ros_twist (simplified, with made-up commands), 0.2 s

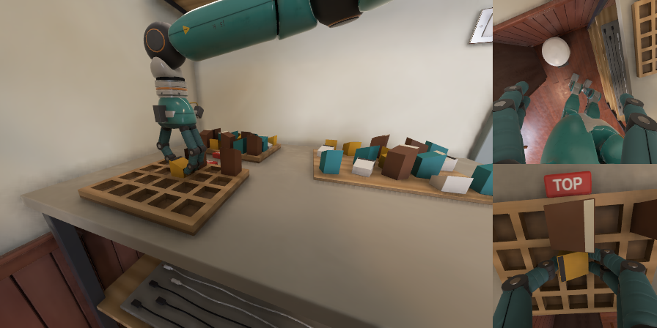R 574 -63 843, 0 1 -100, -75 -66 0, 33, tips 0 -26 145, 12 24 147, -12 25 146. L 300 220 1074, 1 0 -100, 38 -93 0, 126, tips 0 75 145, 12 -74 147, -12 -74 147. Base. Head -26 20. Camera 183 -41 977, 85 -41 -34, -44 -90 0

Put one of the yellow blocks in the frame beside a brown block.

right_twist: {linear: {x: 0.000, y: 0.000, z: 0.000}, angular: {x: 0.00, y: 0.00, z: 0.00}}
right_gripper: {position: 0.019}
right_thumb: {thumb_x: 0.000, thumb_y: -0.022, thumb_z: 0.008}
right_index: {index_x: 0.000, index_y: 0.017, index_z: 0.005}
right_middle: {middle_x: 0.000, middle_y: 0.022, middle_z: 0.001}
left_twist: {linear: {x: 0.000, y: 0.000, z: 0.000}, angular: {x: 0.00, y: 0.00, z: 0.00}}
left_gripper: {position: 0.126}
left_thumb: {thumb_x: 0.000, thumb_y: 0.000, thumb_z: 0.000}
left_index: {index_x: 0.000, index_y: 0.000, index_z: 0.000}
left_middle: {middle_x: 0.000, middle_y: 0.000, middle_z: 0.000}
cmd_vel: {linear: {x: 0.000, y: 0.000}, angular: {z: 0.00}}
head: {pan: 0.00, tilt: 0.00}
